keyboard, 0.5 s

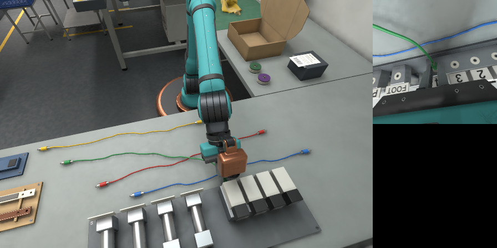R 103 574 221, 15 77 -61, 97 0 24, 13. Camera 625, -2 80 60, 100 3 0

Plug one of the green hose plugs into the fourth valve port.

> z17
